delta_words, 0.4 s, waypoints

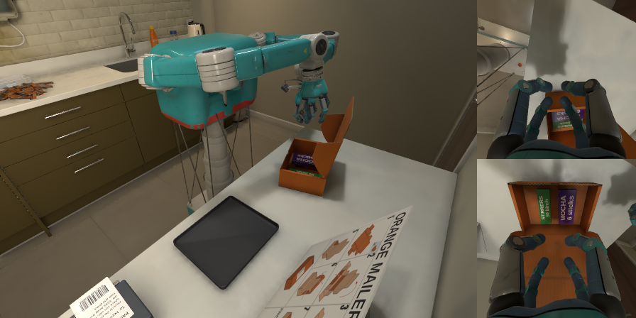R 241 349 716, 18 98 -7, 91 -14 40, 45, tips 0 -31 124, 26 0 124, 0 26 124, -27 0 124. L 267 455 911, 11 99 -4, 93 -9 37, 23, tips 0 19 121, 17 0 120, 0 -18 120, -16 0 120. Base. Camera 1377, -2 58 81, 100 3 0

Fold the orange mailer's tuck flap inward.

R right 34 up 67 near 32 tipnear 2 tipright 6 close 16t500510498i492500497m500491497r509500497 L left 9 down 10 near 51 ccw 1 tipleft 1 close 6t500499501i498500501m500502501r501500501
